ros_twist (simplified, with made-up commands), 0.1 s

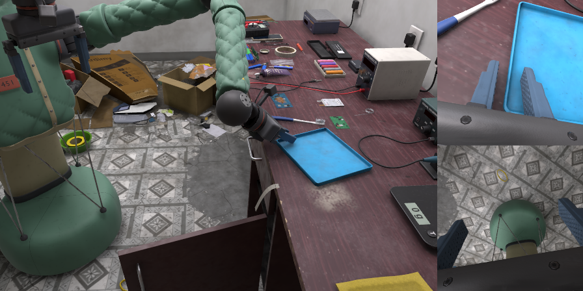R 637 -71 1022, 0 0 -100, 0 -100 0, 110. L 908 389 769, 36 72 -59, 90 -44 0, 28. Camera 1282 -318 1298, -54 60 -59, 75 67 0

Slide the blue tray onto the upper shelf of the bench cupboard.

right_twist: {linear: {x: 0.000, y: 0.000, z: 0.000}, angular: {x: 0.00, y: 0.00, z: 0.00}}
right_gripper: {position: 0.110}
left_twist: {linear: {x: 0.000, y: 0.000, z: 0.000}, angular: {x: -0.01, y: 0.00, z: -0.04}}
left_gripper: {position: 0.028}
